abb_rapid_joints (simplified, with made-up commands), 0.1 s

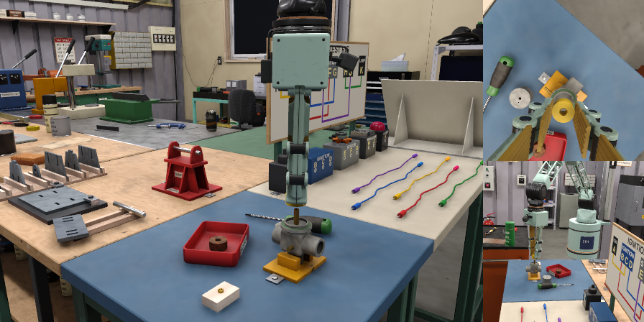R joints 32 49 77 0 54 -154, 815 -491 150, -1 0 -100, -85 -53 1, 34. Torso joints 163. Camera 273 -836 359, 73 63 -25, 65 -76 -1
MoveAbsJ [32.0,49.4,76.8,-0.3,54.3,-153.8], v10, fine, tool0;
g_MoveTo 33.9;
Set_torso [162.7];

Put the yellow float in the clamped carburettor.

MoveAbsJ [32.0,49.3,77.5,0.0,53.1,-154.0], v50, fine, tool0;
g_MoveTo 32.3;
